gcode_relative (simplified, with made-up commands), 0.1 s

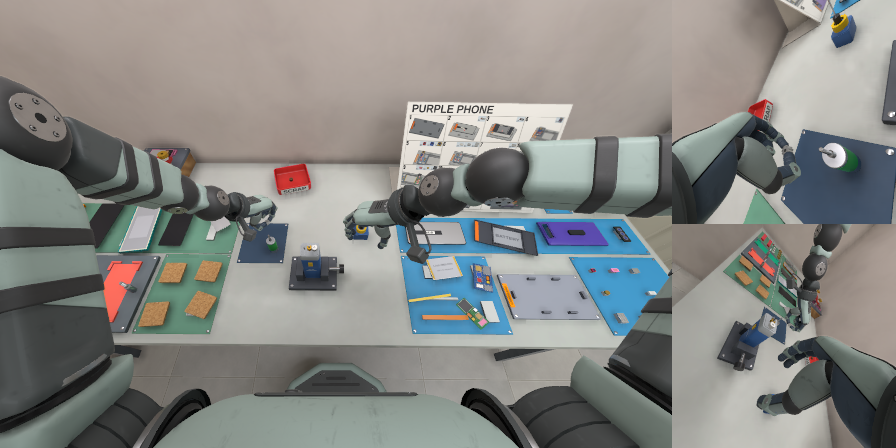R 402 -63 171, -1 0 -100, 43 90 0, 52, tips 12 7 105, 20 71 106, 5 71 105, -8 34 55. L 522 186 57, 0 0 -100, -85 53 0, 1, tips 14 -28 90, 15 -48 91, 6 -37 55, -8 -35 49. Base. Head 0 55. Camera 128 1 621, 57 0 -82, 0 -100 0

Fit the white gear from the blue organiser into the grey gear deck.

T1 G91 G1 X0.0 Y0.0 Z0.0 A0.0 B0.0 C0.0 S52.0
T2 G91 G1 X-11.0 Y-10.1 Z16.4 A0.0 B0.0 C2.3 S0.0
